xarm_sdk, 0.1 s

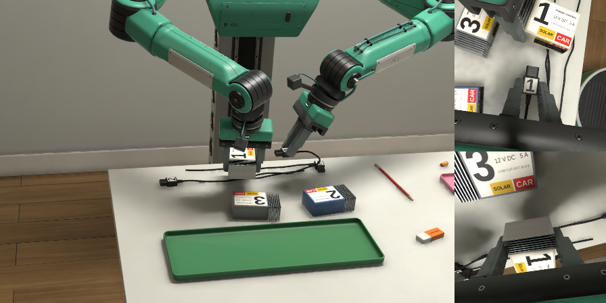R 689 -131 69, -26 2 -96, -10 -99 0, 60. L 659 -18 95, 3 -47 -88, -100 -7 1, 21. Camera 2137 -403 865, -88 14 -46, 13 99 5
right.set_servo_cartesian([689.1, -130.7, 69.1, 179.7, 15.3, -6.0])
right.set_gripper_position(462)
left.set_servo_cartesian([659.0, -18.5, 95.2, 179.5, -28.1, -85.7])
left.set_gripper_position(161)

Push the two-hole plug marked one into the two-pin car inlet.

right.set_servo_cartesian([689.0, -130.8, 69.9, 179.8, 15.4, -6.0])
right.set_gripper_position(384)
left.set_servo_cartesian([656.8, -37.3, 75.1, 179.5, -28.1, -94.2])
left.set_gripper_position(7)
